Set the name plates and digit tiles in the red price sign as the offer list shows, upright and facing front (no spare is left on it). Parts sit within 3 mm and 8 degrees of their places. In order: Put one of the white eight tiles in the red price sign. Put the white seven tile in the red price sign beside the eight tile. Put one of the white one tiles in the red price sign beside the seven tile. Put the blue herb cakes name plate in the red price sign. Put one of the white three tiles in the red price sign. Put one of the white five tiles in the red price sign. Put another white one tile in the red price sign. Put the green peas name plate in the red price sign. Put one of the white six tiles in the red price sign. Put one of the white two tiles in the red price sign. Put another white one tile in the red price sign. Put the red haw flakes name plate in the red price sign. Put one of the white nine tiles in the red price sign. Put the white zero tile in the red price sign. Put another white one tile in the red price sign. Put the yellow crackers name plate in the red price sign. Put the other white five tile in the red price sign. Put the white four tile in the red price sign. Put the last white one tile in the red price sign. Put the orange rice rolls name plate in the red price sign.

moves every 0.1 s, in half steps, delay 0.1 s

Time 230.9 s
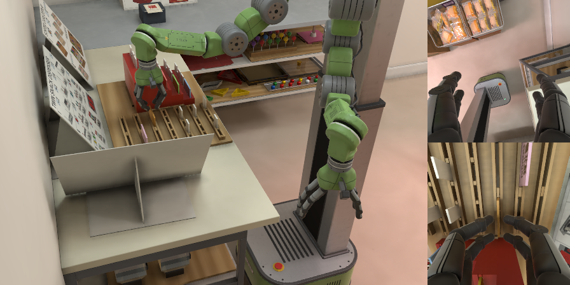C536 R446731614501600501405501467015t519484647i518516646m482516646r482484646e516679643 L578725481500600500400500500126t518574647i518426647m482426647r482574647e591679555

R502540498
R502526502
R502514504
hold
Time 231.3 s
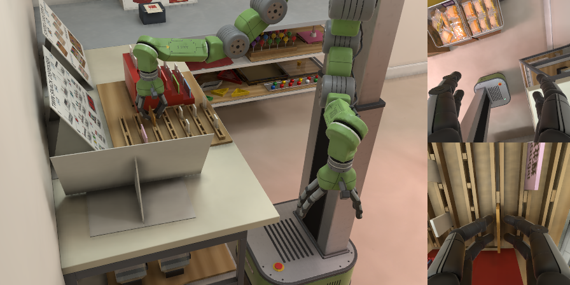C536 R446739613500600501405501467015t519484647i518516646m482516646r482484646e517681642 L578725481500600500400500500126t518574647i518426647m482426647r482574647e591679555

R502500502
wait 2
Rt500505500i500496500m500496500r500505500
hold
Rt500505500m500496500r500505500
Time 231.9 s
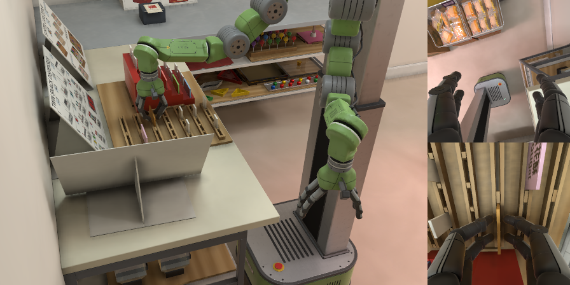C536 R446739613500600500406500467014t519485647i518515646m482515646r482485647e518681643 L578725481500600500400500500126t518574647i518426647m482426647r482574647e591679555

Rt500505500i500496500m500495500r500505500
Rt500505500i500496500r500505500
Rt500505500m500495500r500505500
Rt499500500i500501500m500499500r500505500
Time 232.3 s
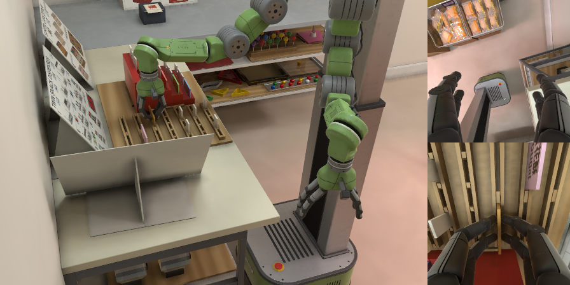C536 R446739613500600500406500467003t519491647i518511646m482510647r482491647e518681643 L578725481500600500400500500126t518574647i518426647m482426647r482574647e591679555

Rt500505497i500494497m500493497r500506497
Rt500509495i500487494m500487494r500511494
Rt500512494i500483492m500482491r500515491
R500494502r500515492
